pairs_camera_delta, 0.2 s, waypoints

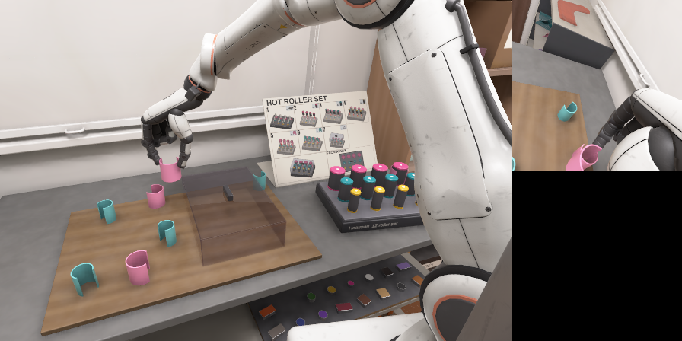R -223 -27 788, -3 88 47, -97 -14 19, 27, tips 21 34 176, 21 100 178, 9 64 89, -15 61 79, -31 59 72. Base. Camera 540, 2 -88 -47

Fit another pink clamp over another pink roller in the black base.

position x=+80 y=-7 z=+16 rotation rx=-0.7 ry=+22.6 rz=+11.7 grip=-15 thumb thumb_x=+1 thumb_y=+12 thumb_z=-2 index index_x=+1 index_y=-12 index_z=-2 middle middle_x=+0 middle_y=+0 middle_z=+0 ring ring_x=+0 ring_y=+1 ring_z=-1 little little_x=+1 little_y=-1 little_z=+0 | base forward=+0 left=+0 turn_left=+0.0
